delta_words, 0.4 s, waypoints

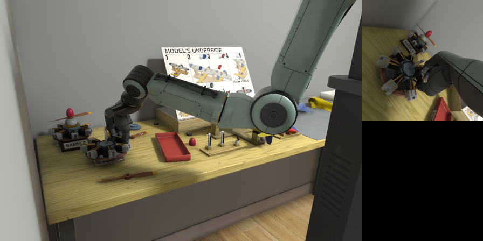R -190 343 837, 7 97 22, -69 -11 72, 15, tips 18 39 148, 30 73 150, 8 74 150, -14 52 68. Camera 1196, 1 31 95, 100 -2 0

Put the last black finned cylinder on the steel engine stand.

R down 10 near 1 tipnear 2 tipleft 3 close 15t507535485i497481493m499483492r500500500
